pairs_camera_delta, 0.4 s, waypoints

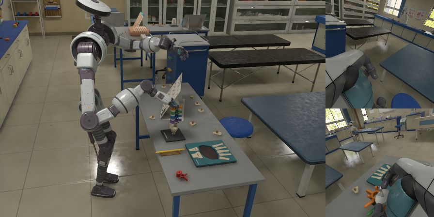R 80 -21 2107, 53 46 71, 60 39 -70, 25, tips 24 26 134, 25 89 136, 9 55 82. L 210 -435 2603, 63 78 8, -40 41 -82, 31, tips 24 -23 135, 24 -94 137, 9 -54 93. Base. Camera 1210, 3 -89 -46

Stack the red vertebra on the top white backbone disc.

R: position x=-1 y=-1 z=-2 grip=+6 thumb thumb_x=+0 thumb_y=-4 thumb_z=+2 index index_x=-1 index_y=+5 index_z=+1 middle middle_x=+0 middle_y=-1 middle_z=+10 | L: grip=+1 thumb thumb_x=+0 thumb_y=+0 thumb_z=+0 index index_x=+0 index_y=+0 index_z=-1 middle middle_x=+0 middle_y=+0 middle_z=+0 | base forward=+0 left=+0 turn_left=+0.0
